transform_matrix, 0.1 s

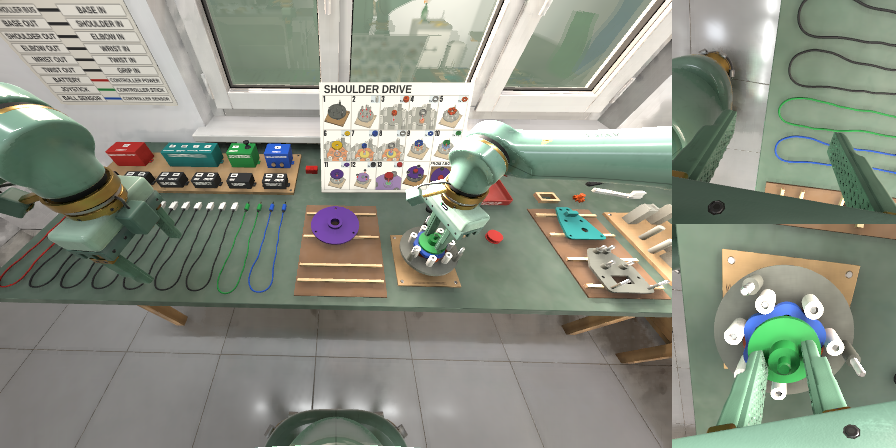R 497 -218 95, -1 0 -100, 95 31 -1, 30. L 410 298 172, 0 0 -100, 100 -9 0, 77. Base. Head 0 51. Camera 212 0 495, 63 0 -78, 0 -100 0
right matrix: -0.314 0.949 -0.009 0.497 0.949 0.314 -0.003 -0.218 0.000 -0.009 -1.000 0.095; gripper: 0.030
left matrix: 0.089 0.996 0.000 0.410 0.996 -0.089 0.002 0.298 0.001 -0.001 -1.000 0.172; gripper: 0.077
base: 0.000 0.000 0.000
head: 0.000 0.891

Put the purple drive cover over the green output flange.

right matrix: -0.314 0.949 -0.008 0.497 0.949 0.314 -0.003 -0.217 0.000 -0.008 -1.000 0.102; gripper: 0.038
left matrix: 0.089 0.996 0.000 0.410 0.996 -0.089 0.002 0.298 0.002 -0.001 -1.000 0.172
